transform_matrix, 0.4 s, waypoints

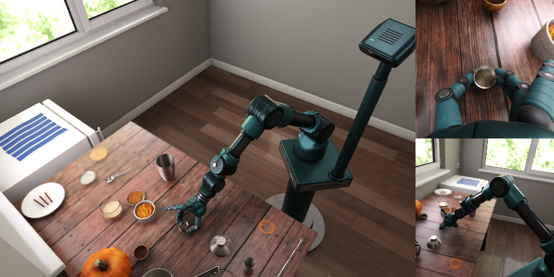R 723 357 822, 60 34 -73, 60 -79 12, 40, tips 0 -31 145, 35 102 130, 12 28 147, -12 27 146, -35 103 129. Camera 636 1002 1988, -5 -71 -71, -99 11 -4
matrix: 0.536 0.596 0.598 0.723 0.506 -0.794 0.338 0.357 0.676 0.122 -0.727 0.822; gripper: 0.040; thumb: 0.000 -0.031 0.145; index: 0.035 0.102 0.130; middle: 0.012 0.028 0.147; ring: -0.012 0.027 0.146; little: -0.035 0.103 0.129

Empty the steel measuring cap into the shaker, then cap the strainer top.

matrix: 0.535 0.595 0.599 0.723 0.507 -0.794 0.336 0.357 0.676 0.124 -0.727 0.829; gripper: 0.023; thumb: 0.000 -0.024 0.143; index: 0.035 0.092 0.139; middle: 0.012 0.020 0.145; ring: -0.012 0.021 0.144; little: -0.035 0.092 0.138
